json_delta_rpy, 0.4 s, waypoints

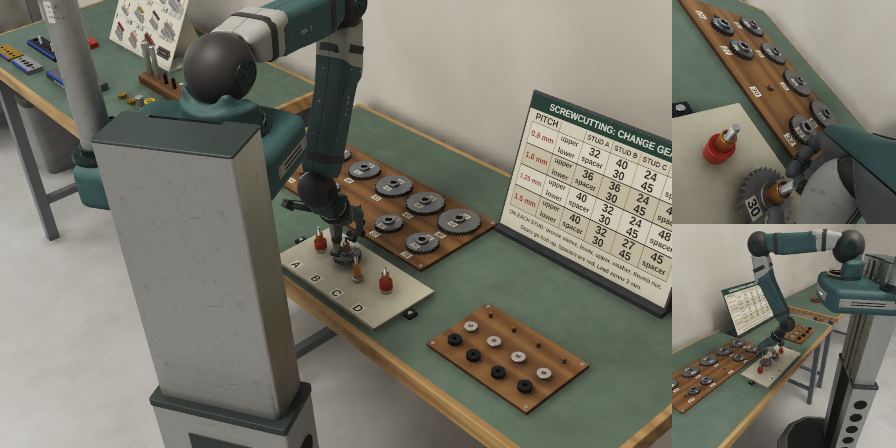R 365 -50 34, -6 3 -100, 97 -23 -6, 22, tips 17 21 107, 17 73 108, 6 43 73. Base. Camera -1077 -696 1173, 75 35 -56, 36 -93 -9

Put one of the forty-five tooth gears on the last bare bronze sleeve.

{"arm": {"position": {"x": 27.1, "y": -10.7, "z": 56.8}, "rotation": {"roll": -1.3, "pitch": -2.8, "yaw": 0.0}, "thumb": {"thumb_x": -0.8, "thumb_y": -0.6, "thumb_z": -0.3}, "index": {"index_x": 0.2, "index_y": 0.5, "index_z": 0.1}, "middle": {"middle_x": 0.0, "middle_y": -0.1, "middle_z": -0.1}}}
